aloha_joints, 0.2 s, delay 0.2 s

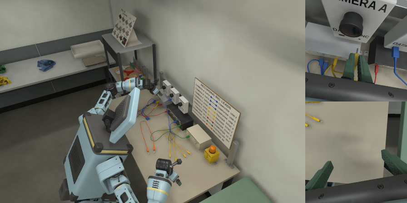R joints 129 92 -71 137 97 -89 31, 385 -372 148, 33 9 -94, 26 -97 0, 110. L joints 143 53 -103 81 81 -59 31, 712 388 170, 64 0 -77, -1 -100 0, 9. Torso joints 304. Base. Camera 12 -962 1310, 32 71 -63, 89 -44 -4
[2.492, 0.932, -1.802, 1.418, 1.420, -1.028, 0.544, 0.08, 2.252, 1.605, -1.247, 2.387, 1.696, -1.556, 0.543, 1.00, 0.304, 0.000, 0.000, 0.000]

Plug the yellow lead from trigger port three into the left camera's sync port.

[2.503, 0.876, -1.835, 1.326, 1.478, -1.020, 0.495, 0.00, 2.254, 1.605, -1.245, 2.386, 1.699, -1.559, 0.543, 1.00, 0.303, 0.000, 0.000, 0.000]
